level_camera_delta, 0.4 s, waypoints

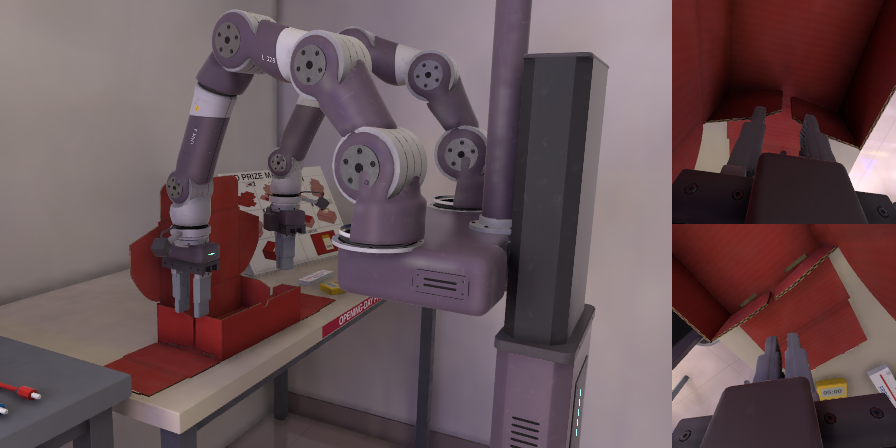R -107 326 1267, 0 100 -1, -56 1 83, 9. L -257 352 1034, -1 100 1, 87 2 -50, 37. Base. Camera 435, 0 18 98, 100 -2 0

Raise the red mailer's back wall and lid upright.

R529515555502564498501 L501511499499500499502 B500500500
